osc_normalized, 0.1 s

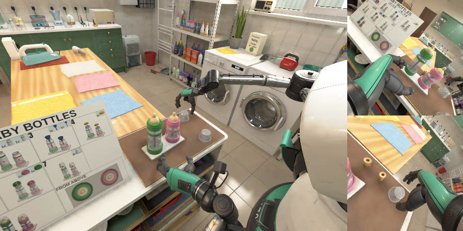R 550 -353 944, 1 0 -100, 100 -2 1, 69, tips 15 5 124, 24 89 125, 6 89 126, -10 40 66, -21 39 59. L 388 -65 960, 62 -71 -34, -75 -66 0, 70, tips 15 -5 125, 24 -90 126, 6 -90 126, -10 -41 66, -22 -39 60. Base. Camera 198 234 1420, 46 -64 -61, -78 -62 6

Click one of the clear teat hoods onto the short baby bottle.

[0.001, 0.000, -0.079, 0.000, 0.000, 0.000, -0.45, 0.000, 0.000, 0.000, 0.000, 0.000, 0.000, 0.000, 0.000, 0.000, 0.000, 0.000, 0.000, 0.000, 0.000, 0.000, 0.000, 0.000, 0.000, 0.000, 0.000, 0.000, -0.46, 0.000, 0.000, 0.000, 0.000, 0.000, 0.000, 0.000, 0.000, 0.000, 0.000, 0.000, 0.000, 0.000, 0.000, 0.000, 0.000, 0.000, 0.000]
